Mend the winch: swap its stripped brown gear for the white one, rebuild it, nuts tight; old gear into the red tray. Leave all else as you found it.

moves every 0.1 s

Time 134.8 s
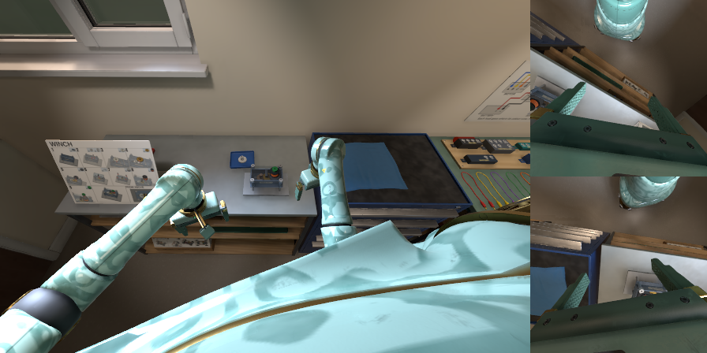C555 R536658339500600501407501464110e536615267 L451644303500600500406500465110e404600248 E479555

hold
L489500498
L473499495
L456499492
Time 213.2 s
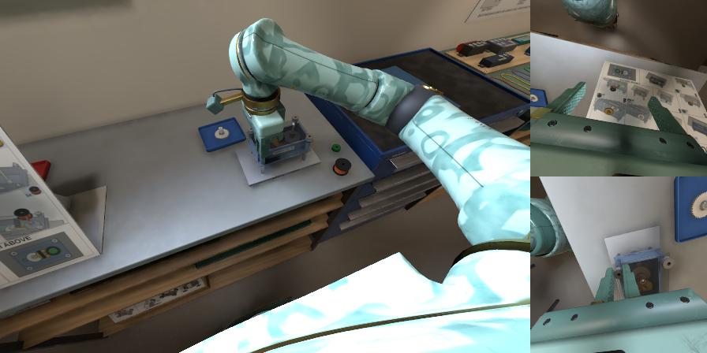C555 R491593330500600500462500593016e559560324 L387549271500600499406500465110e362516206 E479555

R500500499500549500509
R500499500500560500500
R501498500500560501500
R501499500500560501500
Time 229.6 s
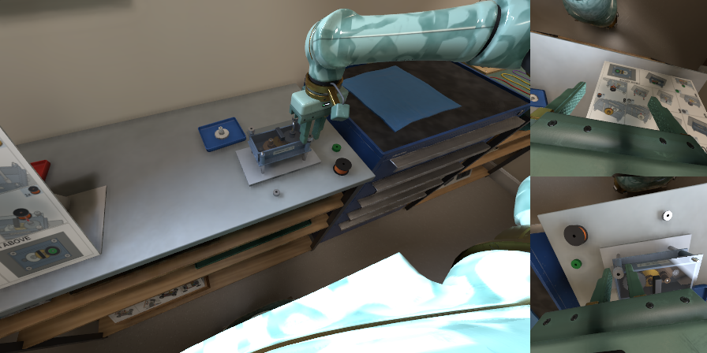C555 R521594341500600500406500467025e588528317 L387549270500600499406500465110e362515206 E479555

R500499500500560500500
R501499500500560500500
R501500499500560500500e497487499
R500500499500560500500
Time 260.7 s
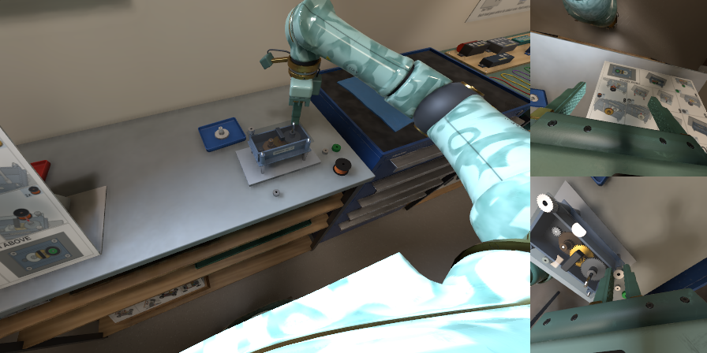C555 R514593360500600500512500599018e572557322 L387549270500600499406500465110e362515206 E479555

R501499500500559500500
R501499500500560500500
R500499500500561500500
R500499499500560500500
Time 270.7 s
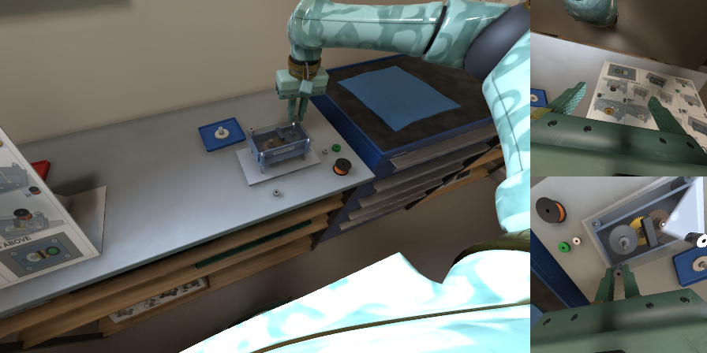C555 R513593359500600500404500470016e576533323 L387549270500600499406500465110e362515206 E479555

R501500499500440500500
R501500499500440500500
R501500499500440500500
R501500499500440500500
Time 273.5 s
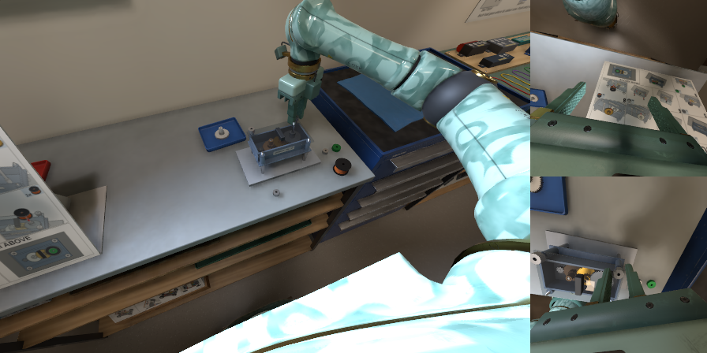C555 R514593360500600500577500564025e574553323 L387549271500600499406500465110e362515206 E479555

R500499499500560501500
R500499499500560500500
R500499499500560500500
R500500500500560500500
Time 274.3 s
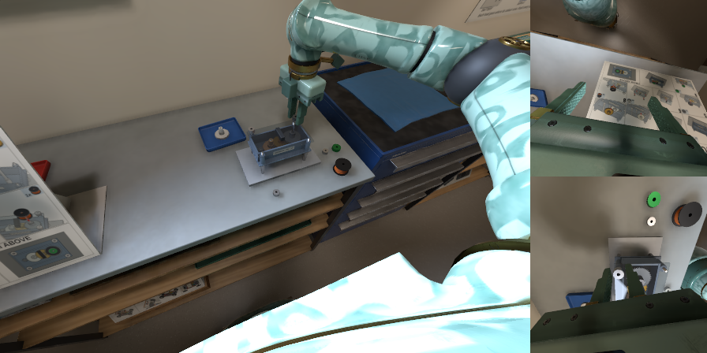C555 R514593359500600500546500411025e576542323 L387549271500600499406500465110e362515206 E479555

R500499500500560500500
R500499500500560500500
R500499499500560500500
R501500499500560500500
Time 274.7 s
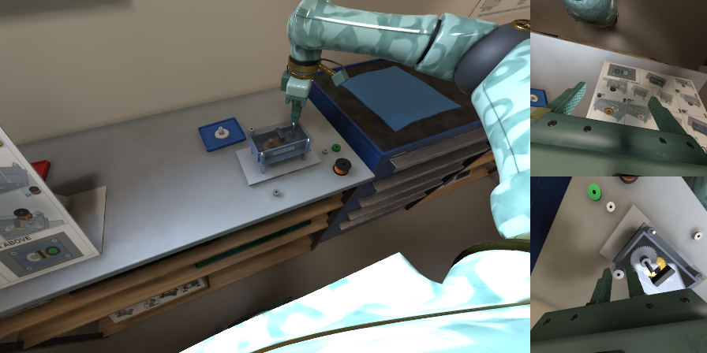C555 R513593359500600500460500408025e576537323 L387549271500600499406500465110e362515206 E479555

R500500499499560500500
R500499500499560501500
R500499500500560500500
R501499499500560500500
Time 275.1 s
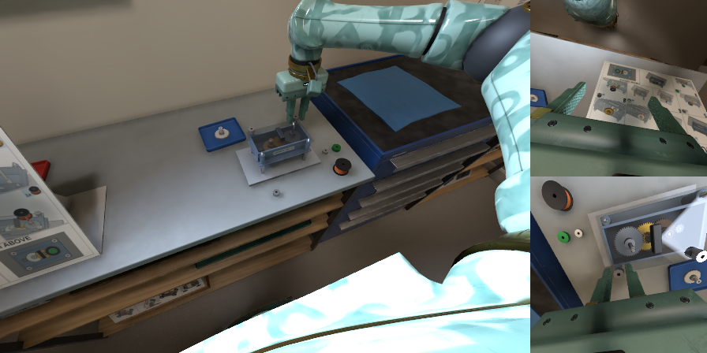C555 R514593359500600500407500463025e576532323 L387549271500600499406500465110e362515206 E479555

R500499499500560500500
R500499500500561500500
R500499500500561500500
R500499499500560501500
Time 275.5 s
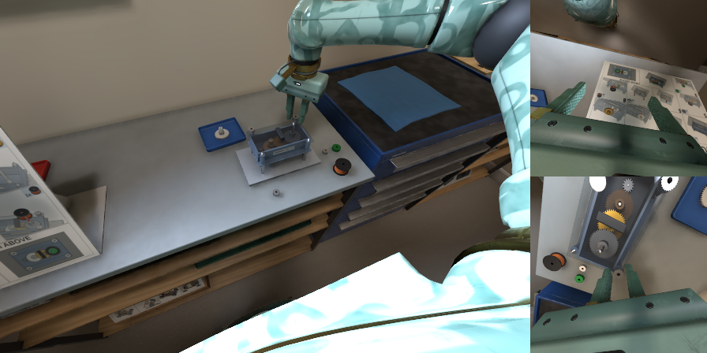C555 R513593359500600500419500559025e575527323 L387549271500600499406500465110e362515206 E479555

R500499499500555501500
R501500500500535500500
R501500500500513500500
R500499500500502500500
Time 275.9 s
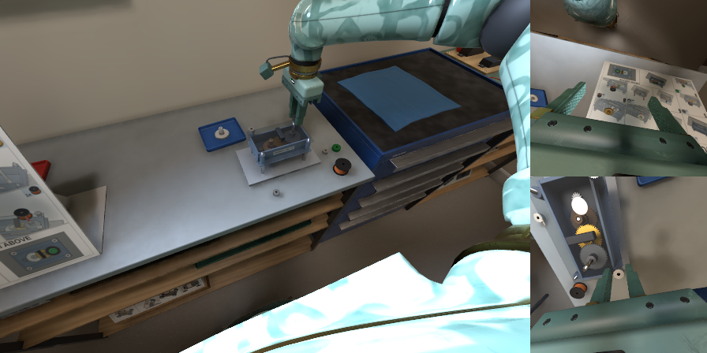C555 R514594359500600500461500592025e574524323 L387549271500600499406500465110e362515206 E479555

hold
R500499499500495500484
R500500499500475500500
R500500499500453500500
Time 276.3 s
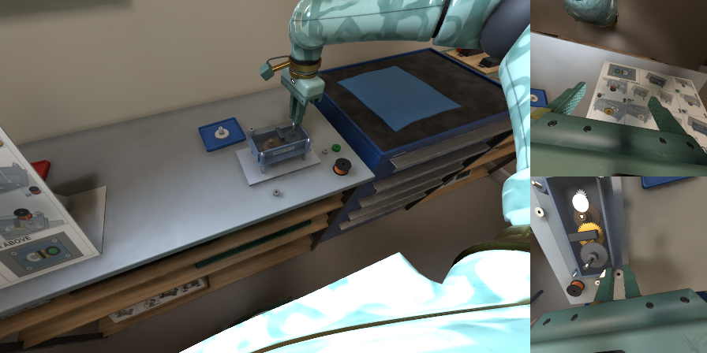C555 R514593359500600500455500589017e574525323 L387549271500600499406500465110e362515206 E479555

R500500499500442500500
R500500499500440500500e502510501
R500500499500440500500
R500500499500439500500
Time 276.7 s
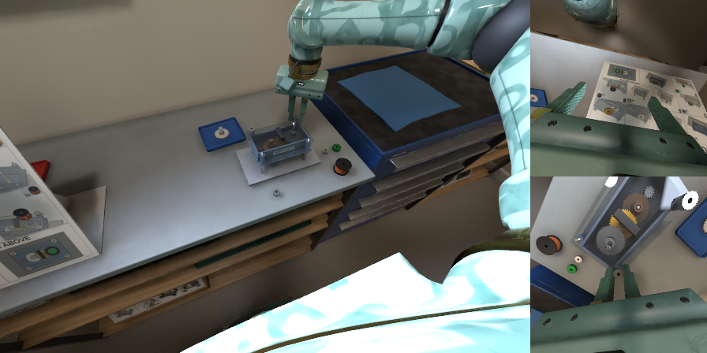C555 R514593359500600500401500515016e576529323 L387549270500600499406500465110e362515205 E479555

R500500499500439500500
R500500499500440500500
R500499499500440500500
R500499499500440500500
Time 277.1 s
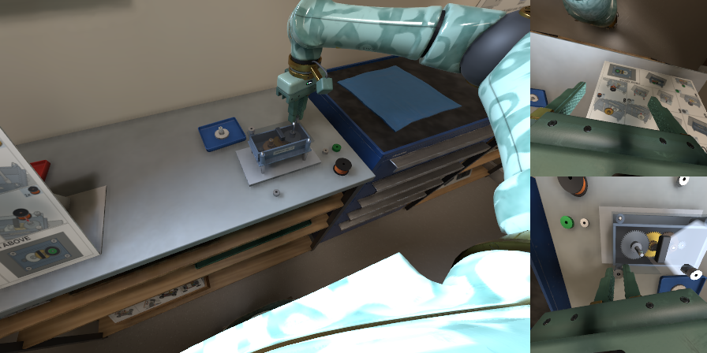C555 R513593359500600500427500432016e576535323 L387549270500600499406500465110e362515205 E479555

R500499499501440500500
R500499499501440500500
R500499499500440500500
R500499499500440500500
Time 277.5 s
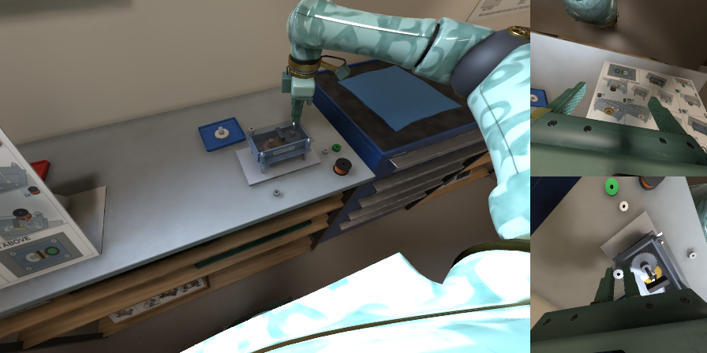C555 R513593359500600500507500400016e576540323 L387549270500600499406500465110e362515205 E479555

R500499499501440500500
R500499500501440500500
R500499500500440500500
R500499500500440500500
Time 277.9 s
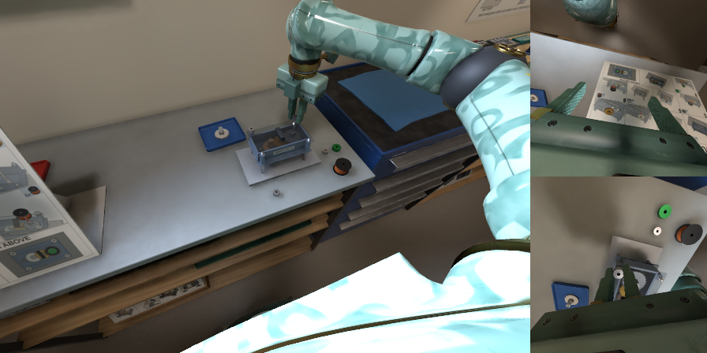C555 R513593359500600500575500434016e576545323 L387549270500600499406500465110e362515206 E479555

R500499500501440500500
R500499500501440500500
R500499500501440500500
R500499500500440500500
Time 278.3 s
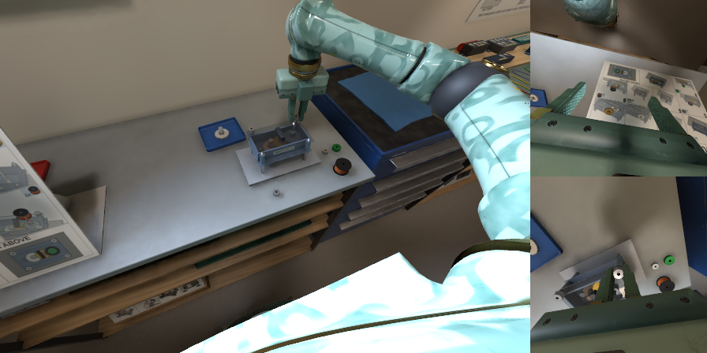C555 R514593359500600500596500528016e575551323 L387549270500600499406500465110e362515206 E479555

R500499500500440500500
R500499500500440500500
R500499500500440501500
R499499500500444501500
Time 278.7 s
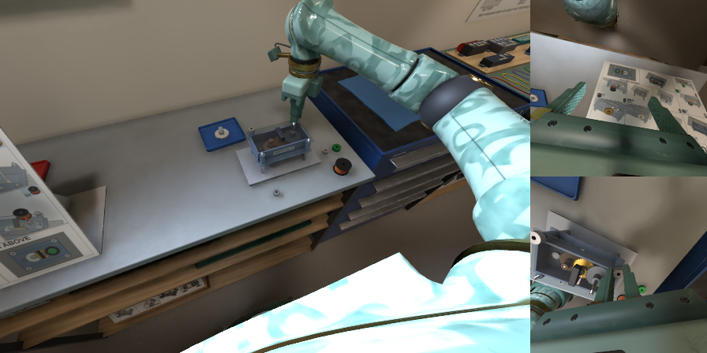C555 R514593359500600500539500592016e573556322 L387549270500600499406500465110e362515206 E479555

R499499500501464500500
hold
R500499499500498500500
hold
hold
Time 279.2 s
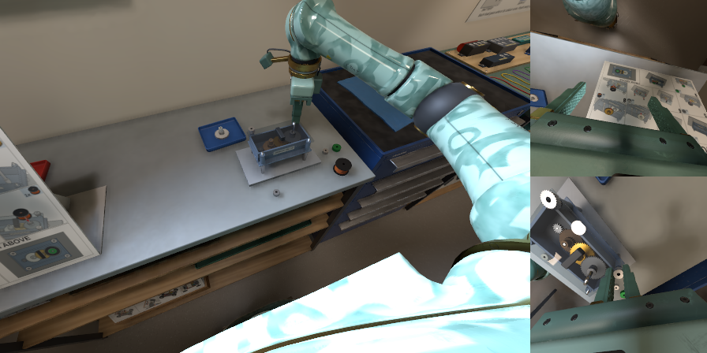C555 R514593360500600500508499600016e572558322 L387549270500600499406500465110e362515205 E479555

R500499499500525500510
R500499499500549500509
R500499500500559501500
R500499500500560501500
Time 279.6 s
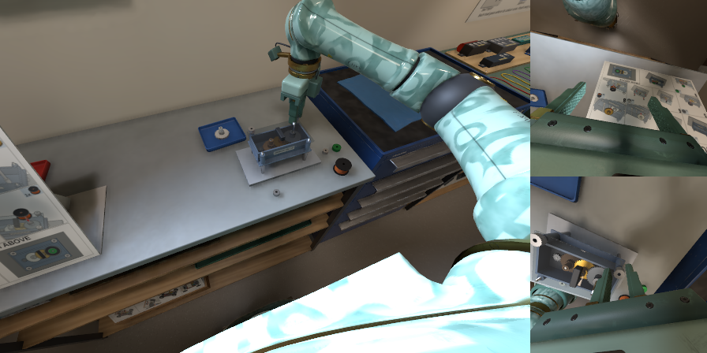C555 R514593360500600501560500580025e574554323 L387549270500600499406500465110e362515206 E479555

R500499500500561500500
R501499499500560500500
R501499499500560500500
R500500499500560500500
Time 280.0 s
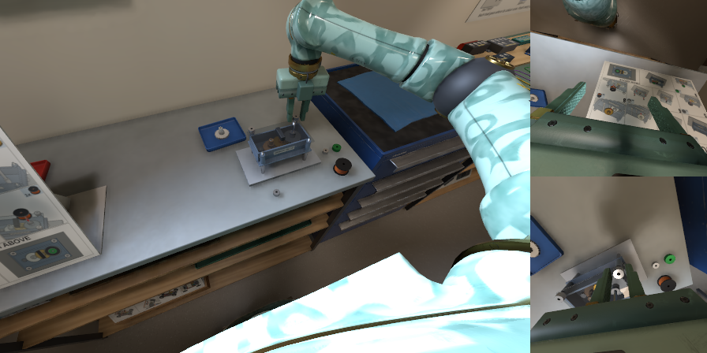C555 R514593359500600501600500503025e576548323 L387549270500600499406500465110e362515206 E479555

R500500500500560501500
R500499500500560501500
R500499499499560500500
R501499499499561500500
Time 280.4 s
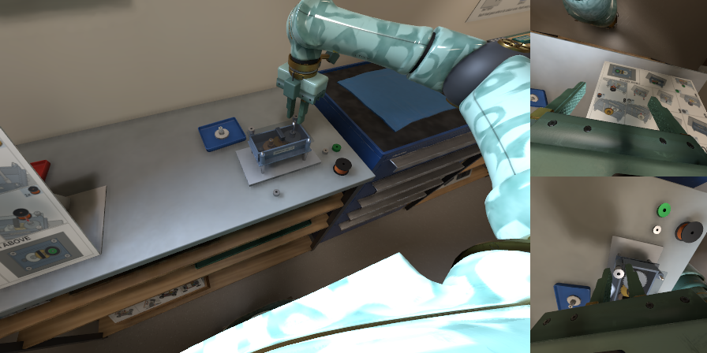C555 R513593359500600500565500424025e576543323 L387549270500600499406500465110e362515206 E479555

R500499500500560500500
R500499500500560500500
R500500500500560500500
R501500499500560500500
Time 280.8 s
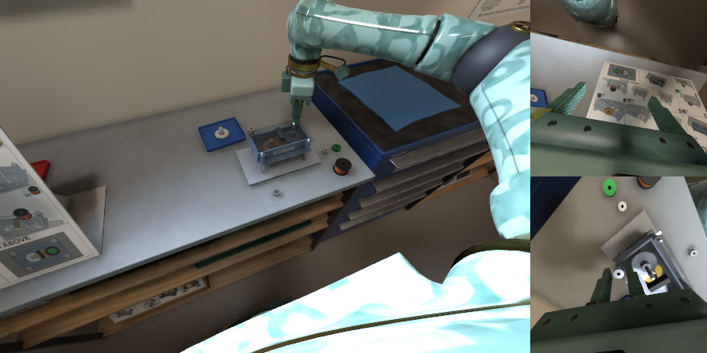C555 R513593359500600500492500400025e576538323 L387549270500600499406500465110e362515206 E479555

R500499499500560501500
R500499499500560501500
R500499500500560500500
R500499500499556500500
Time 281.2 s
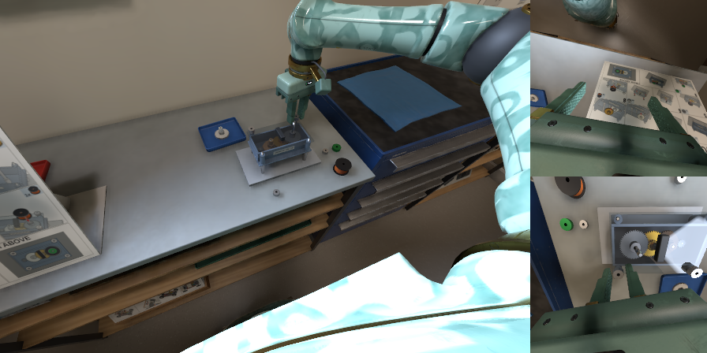C555 R513593359500600500418500443025e576533323 L387549270500600499406500465110e362515206 E479555

R500499500500536500500
R501499499500513500500
hold
hold
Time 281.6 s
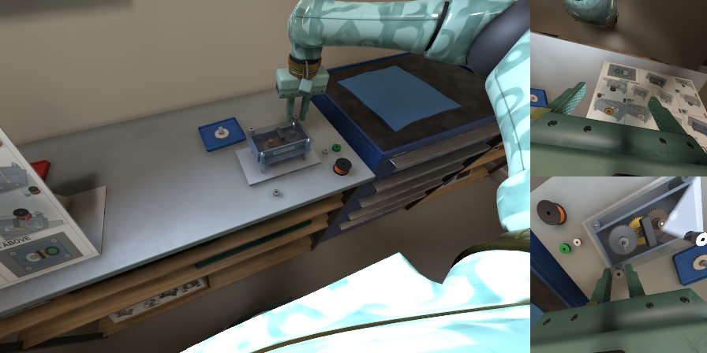C555 R514593359500600500401500483025e576531323 L387549270500600499406500465110e362515206 E479555

R500500500500475500484
R500500500500450500500
R500500500500440500500
R500500500500440500500
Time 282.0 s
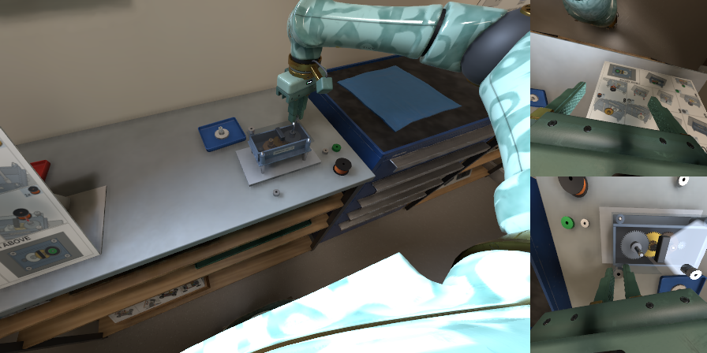C555 R513593359500600500427500432017e576534323 L387549270500600499406500465110e362515206 E479555

R500500500500440500500
R500500500500440500500
R500500500500440500500
R500500500500440500500
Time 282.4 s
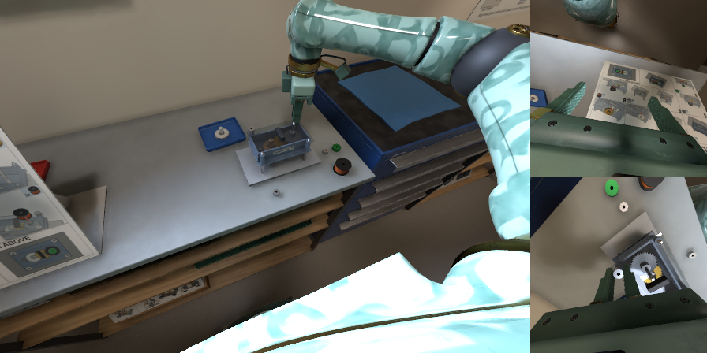C555 R514593359500600500507500400017e576540323 L387549270500600499406500465110e362515206 E479555

R500500500500440500500
R500500500500440500500
R500500500500439500500
R500500500501440500500
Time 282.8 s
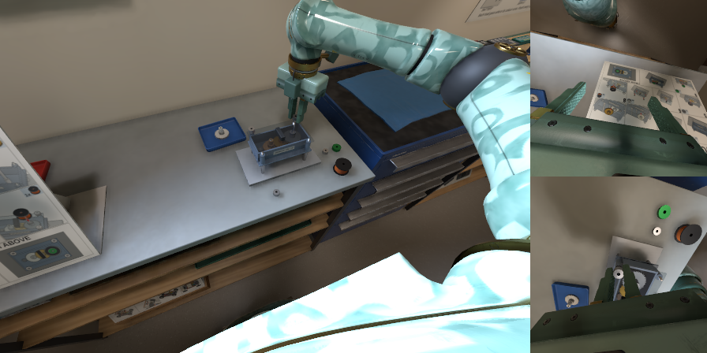C555 R514593359500600500582500443017e576545323 L387549270500600499406500465110e362515206 E479555

R500500500501440500500
R500500499500440500500
R500499499500440500500
R500499500500440500500
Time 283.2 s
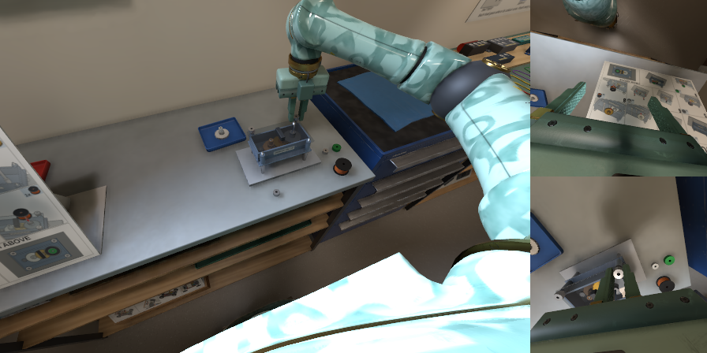C555 R514592359500600500596500528017e575550323 L387549270500600499406500465110e362515206 E479555

R500499500500440500500
R500499499500440500500
R500499499501440500500
R500499500501444500500
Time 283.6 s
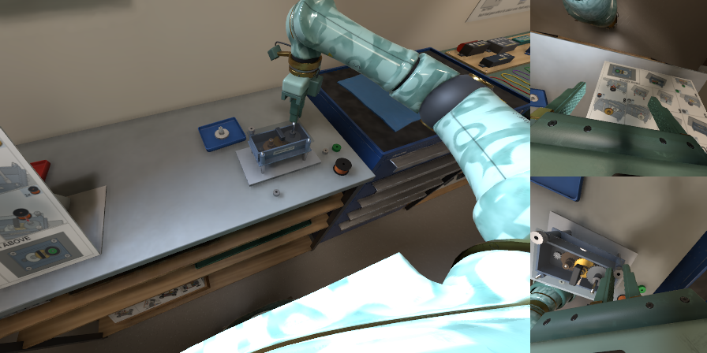C555 R514592360500600501539500592017e573556322 L387549270500600499406500465110e362515206 E479555

R501499500500464500500
hold
hold
hold
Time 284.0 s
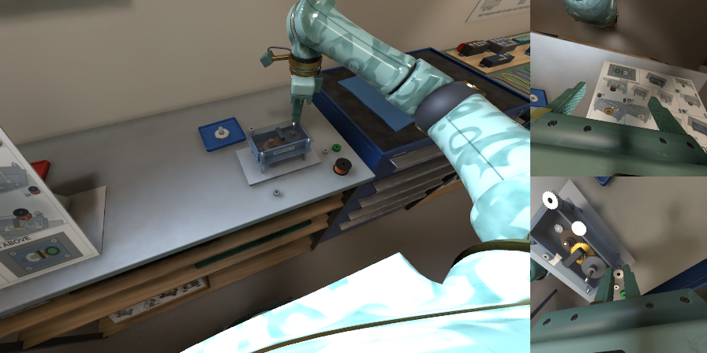C555 R514592360500600500508500600017e572558322 L387549270500600499406500465110e362515206 E479555

R500496499
R501492499500504500500
R505488500500524500500
R511487501500546500500
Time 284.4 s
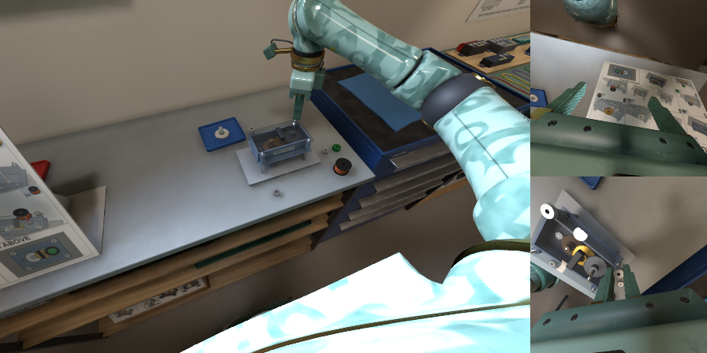C555 R515589360500600501532500595017e574555323 L387549270500600499406500465110e362515206 E479555

R520493501500558500500
R527503501500560500500
R529513502500560501500
R526519502500560501500
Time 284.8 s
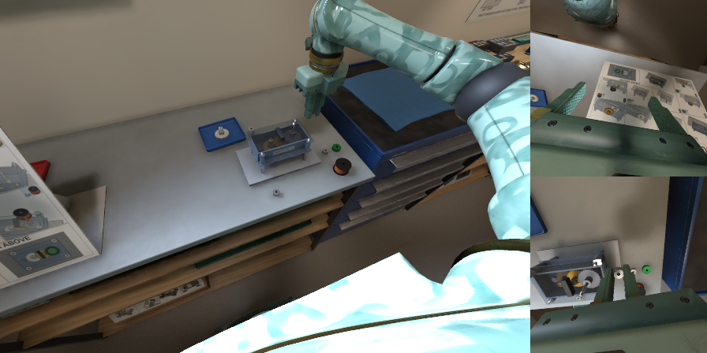C555 R526591361499600501594500535017e583549320 L387549270500600499406500465110e362515206 E479555

R521525501499560500500
R516528501499559500500
R512531501500559500500
R509532500500559500500
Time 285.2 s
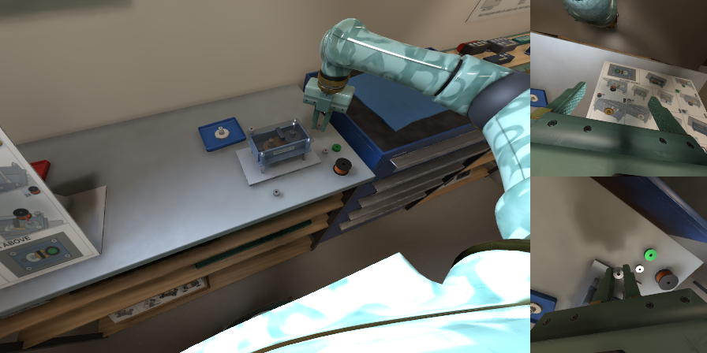C555 R532602361500600500591500459017e589550316 L387549270500600499406500465110e362515206 E479555

R505529500500560500500
R502525500500556500500
R500522500500535500500
R500518499
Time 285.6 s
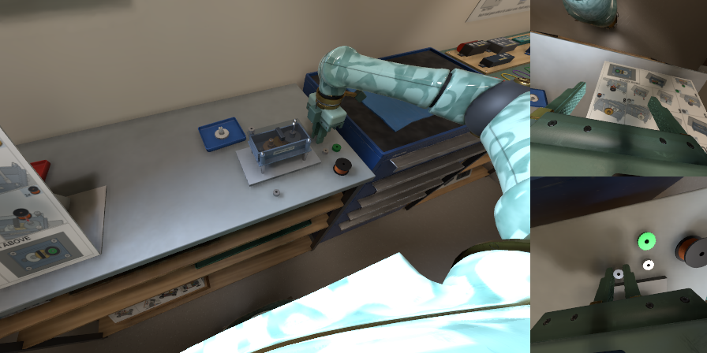C555 R533615361500600500539500408017e589553316 L387549270500600499406500465110e362515206 E479555

R500510499
hold
R500501500500500500500
hold
R500500500
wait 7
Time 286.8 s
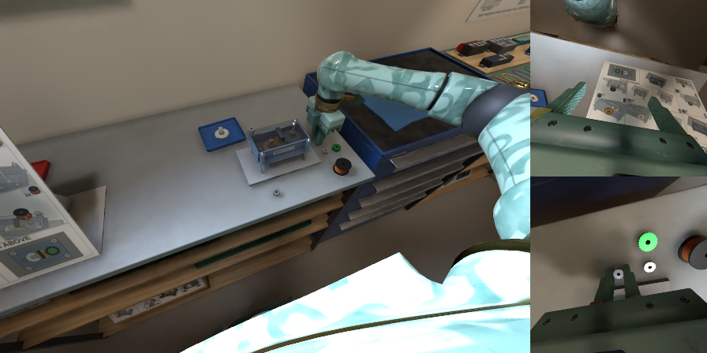C555 R533616361500600500539500408017e589554316 L387549270500600499406500465110e362515206 E479555

R500500500500500500510
R500500500500500500508
hold
R500493499
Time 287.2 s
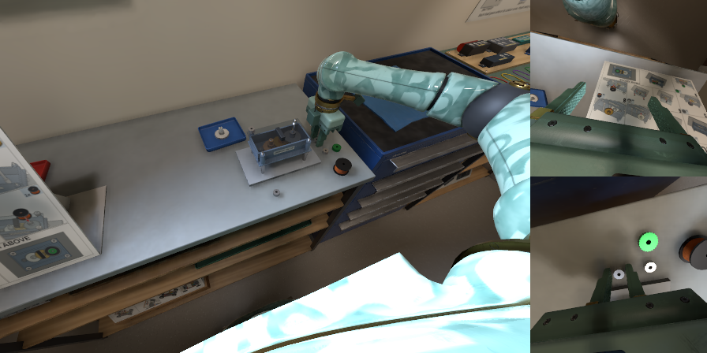C555 R533616361500600500538500408025e589554316 L387549270500600499406500465110e362515206 E479555

R500485499
R499472499500513500500
R497458499500533500500
R491450497500548500500
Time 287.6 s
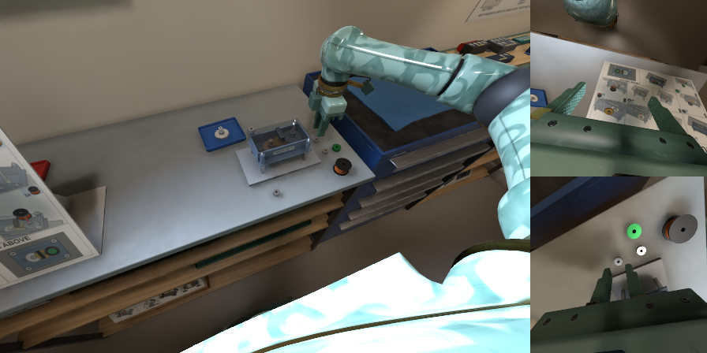C555 R532605361500600500517500401025e590549316 L387549270500600499406500465110e362515205 E479555

R484449495500554500500
R475453493499556500500
R466459490499558500500
R457469488499559500500
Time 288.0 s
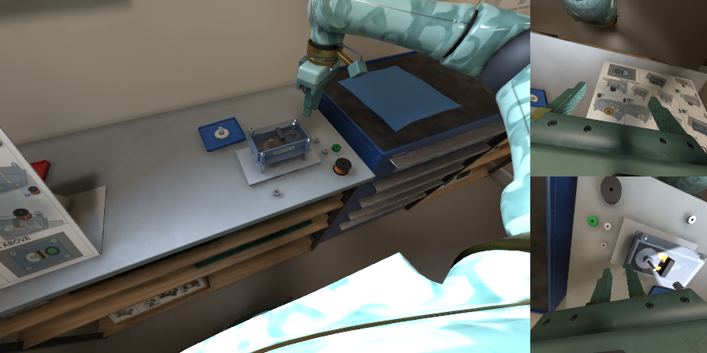C555 R520584357500600501431500427025e584536320 L387549270500600499406500465110e362515206 E479555

R452479486499560500500
R449490486500560500500
R448498485500560501500
R449506486500558501500
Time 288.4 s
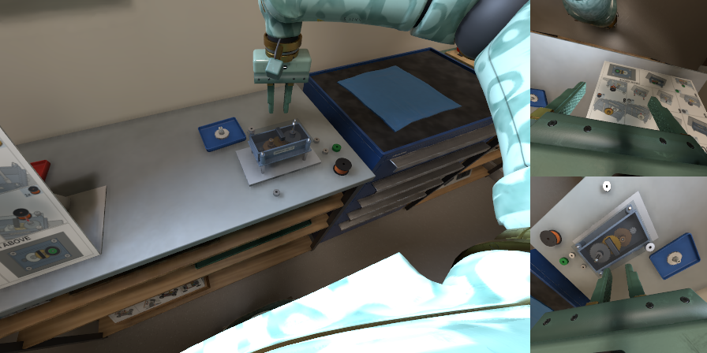C555 R498581351500600500400500507025e568525325 L387549270500600499406500465110e362515206 E479555

R453513487500557501500
R463516490500555501500
R477515493500553501500
R489511496500538501500
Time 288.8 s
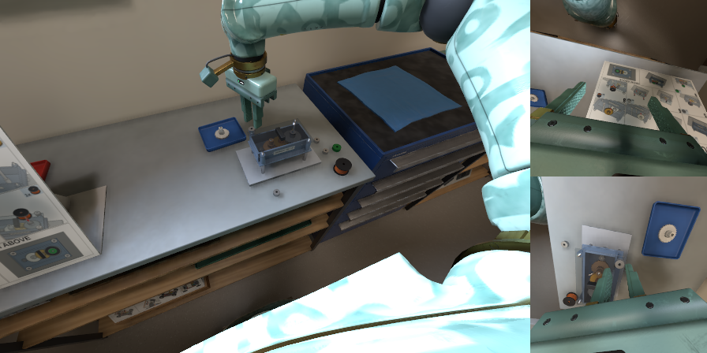C555 R485586348501600500429501570025e553520326 L387549270500600499406500465110e363515206 E479555

R496505499500517501500
hold
hold
R501501500
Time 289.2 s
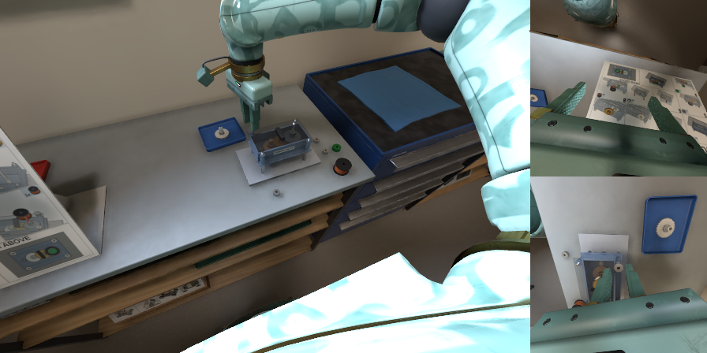C555 R484588348500600500440500580025e551520326 L387549270500600499406500465110e362515206 E479555

R501510500
R500519499
R500515499
hold
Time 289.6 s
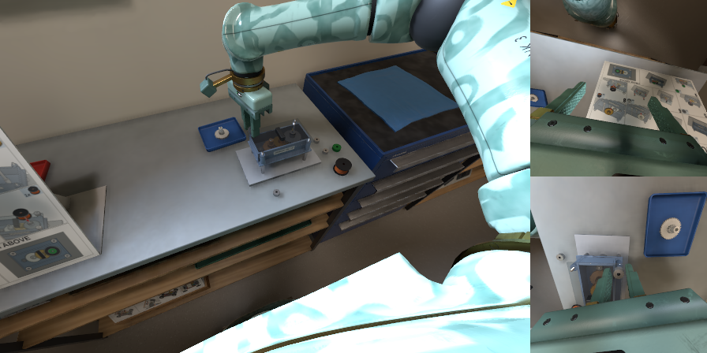C555 R484594347500600499440500580025e551523326 L387549270500600499406500465110e362515205 E479555

R500499500501501500500
R500499499
hold
R501500500500496500484
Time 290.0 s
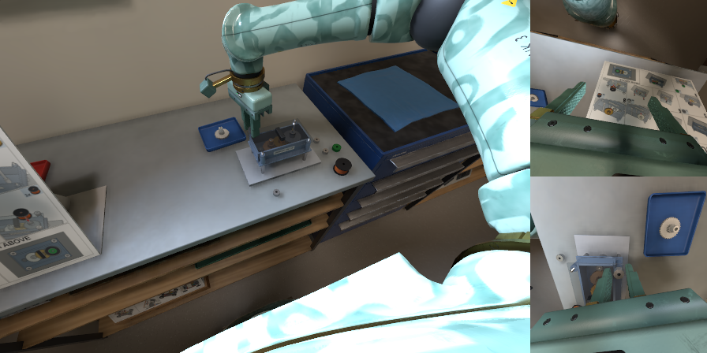C555 R484594347500600500440500580025e551523326 L387549270500600499406500465110e362515206 E479555

R501500500500475500500
R500499500500453500500
R500499499500442500500
R500499499500440500500
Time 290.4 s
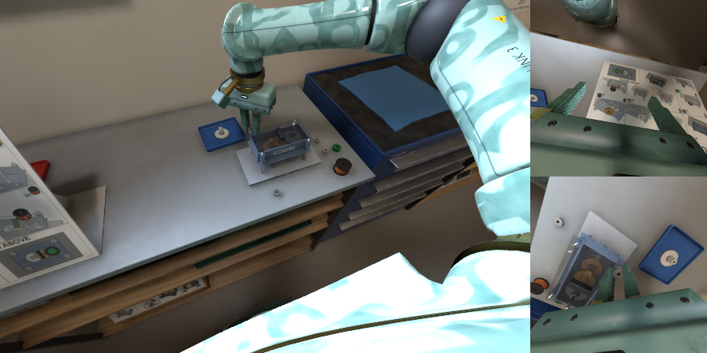C555 R484593348500600500403500525016e552527327 L387549270500600499406500465110e362515205 E479555

R500499499500439500500
R500499499500439500500
R500499499500440500500
R500499499500440500500
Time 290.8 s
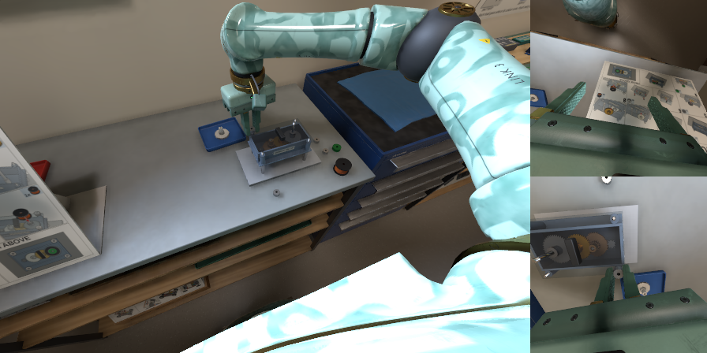C555 R484593348500600500414500449016e553534328 L387549270500600499406500465110e362515205 E479555

R500499499500440500500
R500499499500440500500
R501499499500440500500
R501499499500440500500
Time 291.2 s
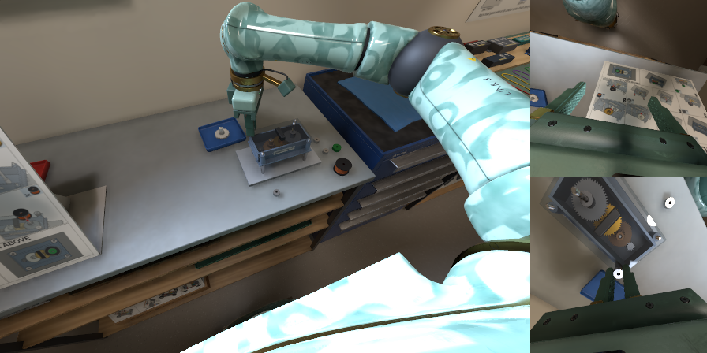C555 R484593348500600500485500401016e554541328 L387549270500600499406500465110e362515205 E479555

R501499499501440500500
R500499500501440500500
R500499500501440500500
R500499500501440500500
